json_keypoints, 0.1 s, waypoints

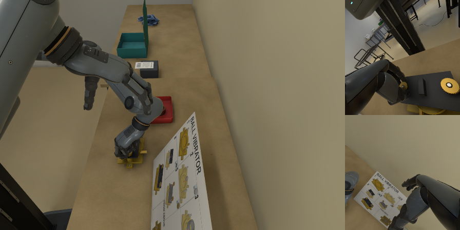R 484 -148 473, 0 0 -100, 100 0 0, 96, tips 17 -13 122, 29 106 123, 6 107 125, -18 107 121. L 449 55 63, 0 -1 -100, 91 42 0, 19, tips 19 -28 123, 25 -64 124, 6 -63 123, -13 -42 57. Base. Camera 551 -532 778, 9 73 -68, 99 -13 -1
{"right": {"points": [483.8, -147.7, 592.9, 425.7, -147.9, 472.9, 541.7, -147.9, 472.8], "thumb": [16.8, -12.7, 121.9], "index": [29.1, 106.0, 123.5], "middle": [5.6, 107.0, 124.6], "ring": [-18.0, 106.8, 121.1]}, "left": {"points": [448.7, 56.1, 182.6, 467.1, 63.2, 62.6, 431.3, 46.7, 62.6], "thumb": [19.0, -27.6, 123.5], "index": [25.1, -63.9, 123.7], "middle": [5.6, -63.3, 122.9], "ring": [-13.5, -41.9, 57.2]}, "base": [0.0, 0.0, 0.000]}

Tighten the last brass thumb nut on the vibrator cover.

{"right": {"points": [482.7, -148.8, 593.1, 424.7, -148.7, 473.1, 540.7, -148.7, 473.1]}, "left": {"points": [445.1, 51.2, 181.3, 461.6, 65.1, 61.2, 429.0, 35.3, 61.4], "thumb": [17.6, -25.2, 123.0], "index": [25.0, -66.7, 123.7], "middle": [5.6, -66.0, 123.6], "ring": [-13.2, -41.2, 58.0]}, "base": [-0.1, 0.0, 0.000]}
